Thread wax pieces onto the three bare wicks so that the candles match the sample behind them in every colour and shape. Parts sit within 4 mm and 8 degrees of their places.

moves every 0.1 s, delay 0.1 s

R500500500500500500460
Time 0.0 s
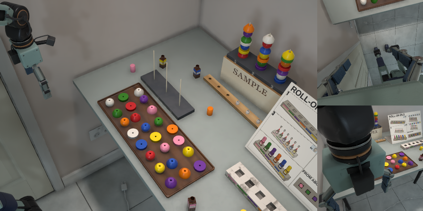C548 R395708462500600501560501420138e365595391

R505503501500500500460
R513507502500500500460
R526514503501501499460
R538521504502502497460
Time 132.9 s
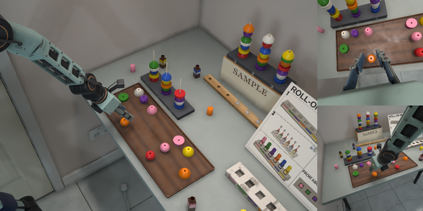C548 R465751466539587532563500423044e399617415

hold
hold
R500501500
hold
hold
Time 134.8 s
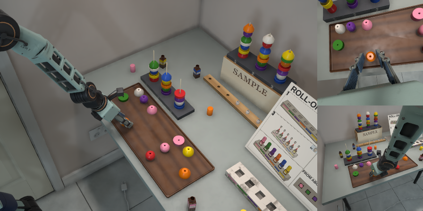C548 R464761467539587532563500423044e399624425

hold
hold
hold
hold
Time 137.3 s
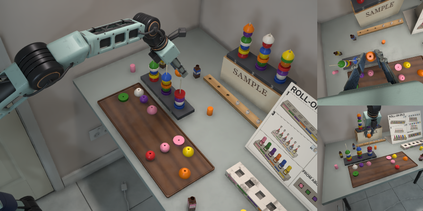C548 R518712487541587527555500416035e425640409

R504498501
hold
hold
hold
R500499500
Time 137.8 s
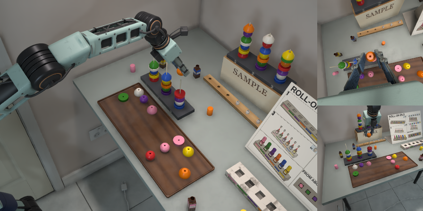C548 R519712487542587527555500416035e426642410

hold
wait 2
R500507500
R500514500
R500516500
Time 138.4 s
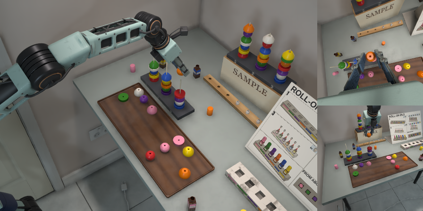C548 R519713487542587527555500416035e426642410

R499513499
R500509499
R500509500
R500513500
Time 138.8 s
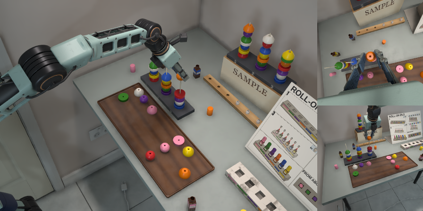C548 R519719487542587527555500416035e426643410

R499519501e503506498
R500526500e505509498
R500530500
R500528500
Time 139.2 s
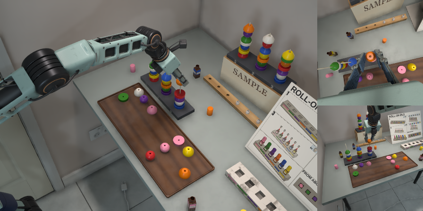C548 R519727487542587527555500416035e428647410

R499521500
R499513501
R500508501500500500510
R500505500500500500509
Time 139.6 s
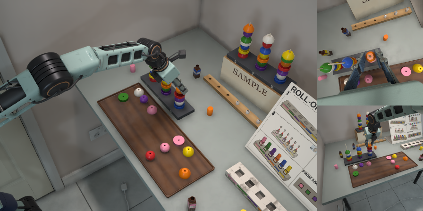C548 R519736487542587527554500416035e429650411

hold
hold
R500499500
hold
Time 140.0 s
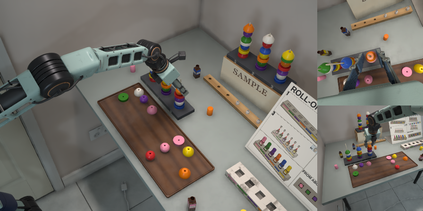C548 R519738487542587527554500416045e429651411

hold
hold
hold
R500492500
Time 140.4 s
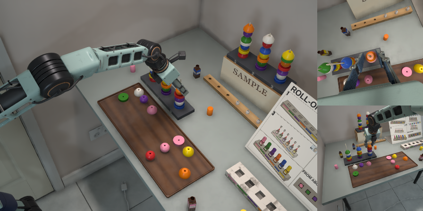C548 R519738487542587527554500416044e429651411

R499483499
R495476497500499500500
R490474495500498500500
R483479492501495500500
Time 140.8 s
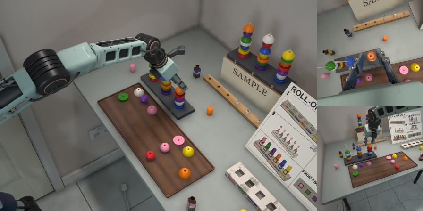C548 R517730487542587527555500417044e428646410

R476489491500491501500
R473503494500488501500
R473514500500485501500
R474520505500483500500
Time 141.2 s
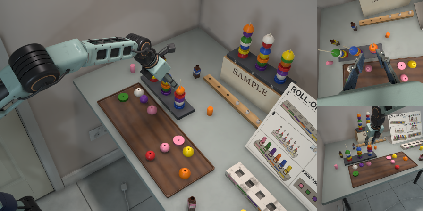C548 R507727484537586534567500426044e425636401

R478520509500483500500
R478521511500483501500
R478521512500482501500e514518487
R476522514500483501500
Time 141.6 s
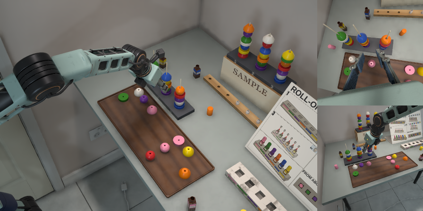C548 R497736488527587542584499446044e428638396

R476523515501484501500
R478523514501488500500
R482521511500493500500
R486516509500496500500
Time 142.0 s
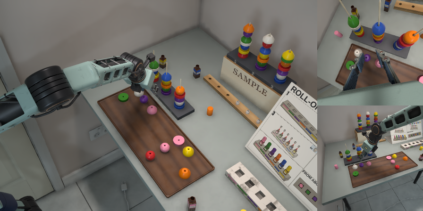C548 R487746494518586547593500464044e433646394

R490512506
R494508504
R496504503
R498502501
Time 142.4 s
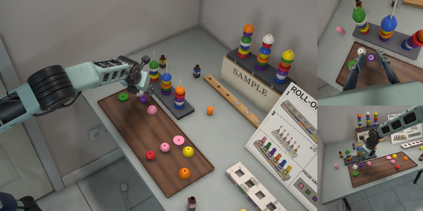C548 R483751497517586547594500466044e433648397

hold
R500500500
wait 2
R500506500
R500513499
R500518499
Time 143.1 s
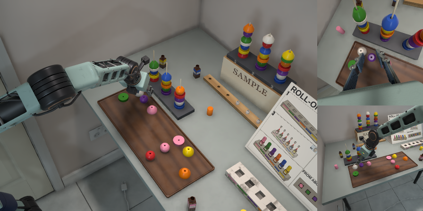C548 R483752497517586547594500466044e433648398

R500518500
R500514500
R500508500
hold
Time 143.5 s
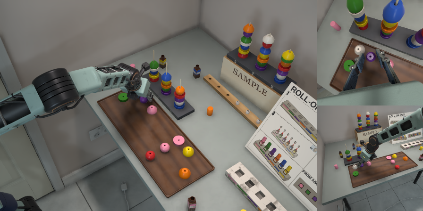C548 R483759497517587547594500466044e434652399

hold
R500500500500500500487
hold
hold
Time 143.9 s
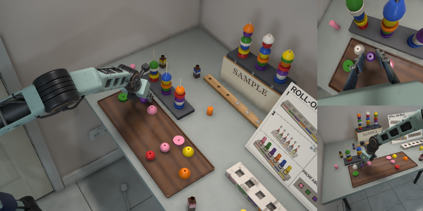C548 R483760497517586547594500466041e435653399

hold
R500498500
R500490500
R500480501
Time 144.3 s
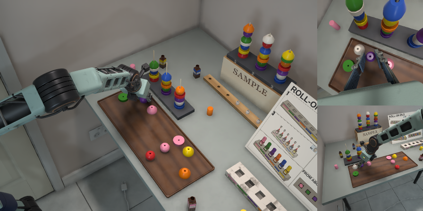C548 R483760497517586547594500466034e435652399

R502466505500501500500
R504456510500504500500
R506453517499509500500e486480513
R509456524499514500500e482483523
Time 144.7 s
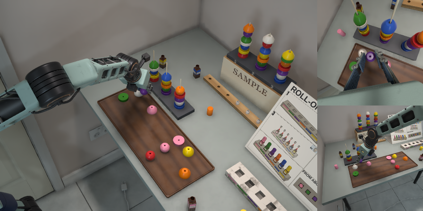C548 R484746499518586547593500464034e431645399

R511458527500517500500
R510460527500518500500
R510461527500519499500
R510462528500517499500
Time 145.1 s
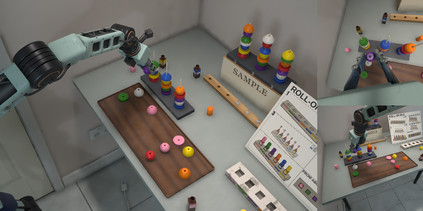C548 R488727510528587541582501443034e423639411

R509467528500513499500
R508475525500508499500
R507483521500504499500
R505489516
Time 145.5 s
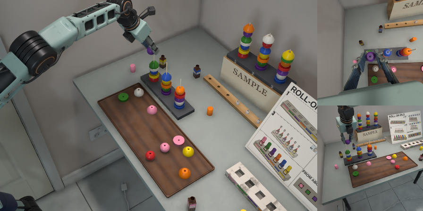C548 R491713521535587534569500428034e417644425

R504493511
R502496507
R501498504
hold
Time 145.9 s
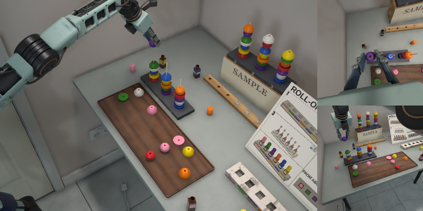C548 R493709526536587534568500427034e415652432

R501500501
hold
hold
hold
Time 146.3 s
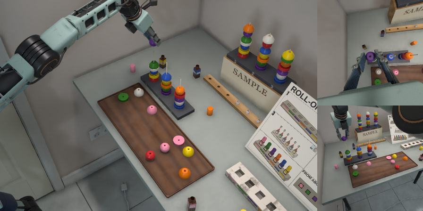C548 R493709527536587534568500427034e415653433

hold
R500506499
R499513499
R500515500
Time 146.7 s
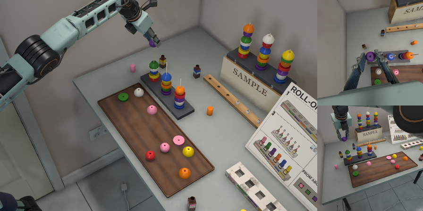C548 R493711527536587534568500427034e415653433

R500513500
R500511500
R500509500
R500510500
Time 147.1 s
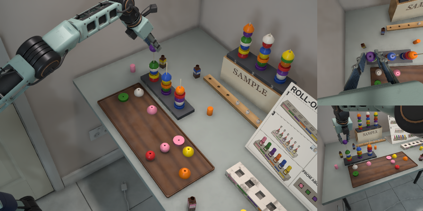C548 R493716527536587534568500427034e416653432

R500514500
R500521500
R499525500
R500524500
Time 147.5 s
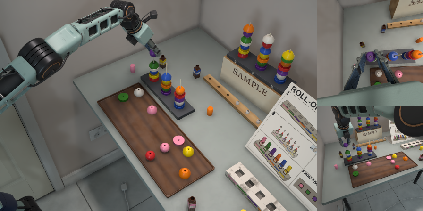C548 R493724527536587534568500427034e417655432

R500519500
R500513500
R500507500500500500510
R500503500
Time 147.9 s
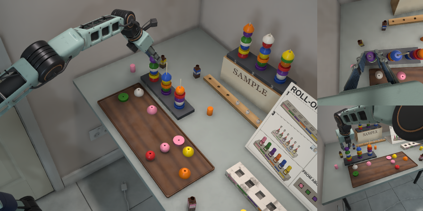C548 R493732527536587534568500427035e418657432

hold
hold
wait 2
R499492500
R499484499
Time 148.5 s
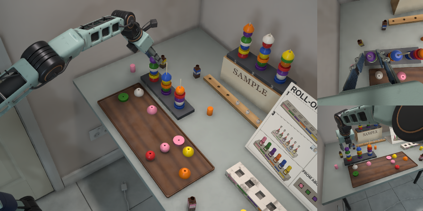C548 R493732527536587534568500427045e418658432

R497477494
R494477488500501500500
R491481475e500460473
R488489462500501500500e500454464
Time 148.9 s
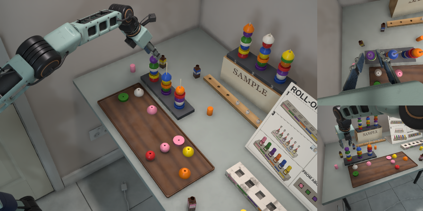C548 R492723524537587534568500426045e417650429

R491499453500502500500
R495508450500504501500
R499515448500505501500
R501517449499505501500
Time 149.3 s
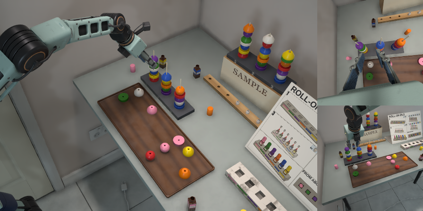C548 R488722506539586533565500424045e415631414

R501518450499505501500
R501519452500506501500
R501518451499506501500
R501518450499506501500
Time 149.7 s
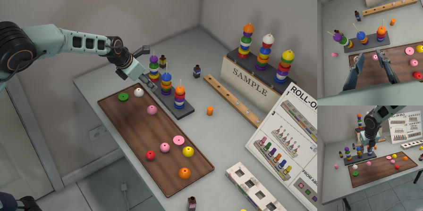C548 R488730483541586530559501419045e413623405

R501517450500506500500
R500516449499506500500
R499516450499506501500
R500518450500505501500
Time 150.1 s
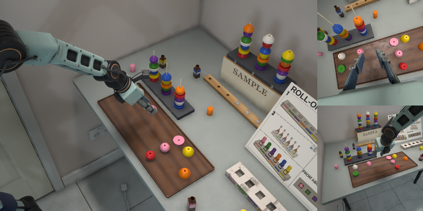C548 R489738461543586526551500414045e410618400

R501518451500504500500
R501517454499503500500
R501515462
R502514467
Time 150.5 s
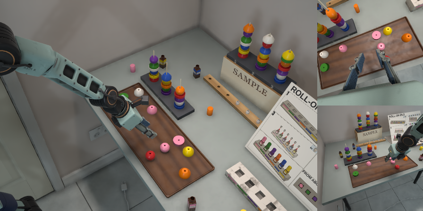C548 R489745440545586524546500411045e410617396

R501510476
R501507483
R500504489
R500503493
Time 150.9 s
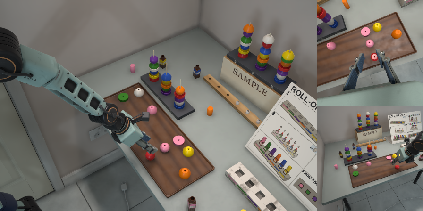C548 R489750429545586523546500411045e413618392

R500501496
R500501498
hold
hold
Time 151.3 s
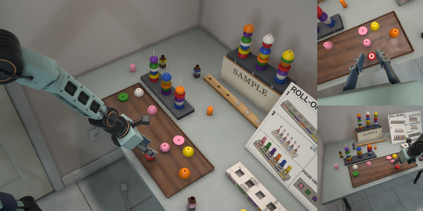C548 R490751426545587523545500411045e413618391

hold
R502504500
R503508500
R502513500
R501516500
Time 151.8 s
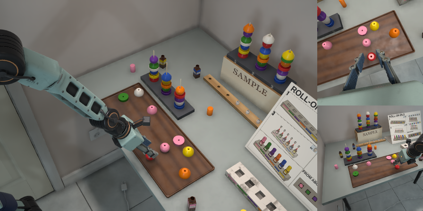C548 R490753426545587523545500411045e415619392

R501515500
R501512500
R500508500e501506512
R500505499e500504509
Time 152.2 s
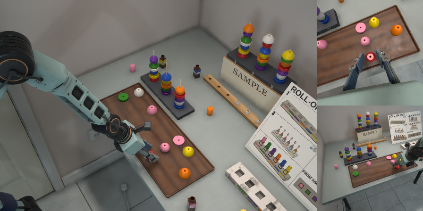C548 R491759427544587523546500411045e417623397

Re500502504
R500501500
hold
R500500500500501500486
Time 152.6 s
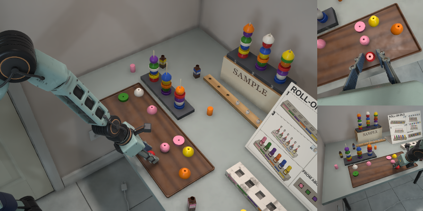C548 R491761426545587523545500411045e417624399

hold
R500500500500500500500
hold
R500499500
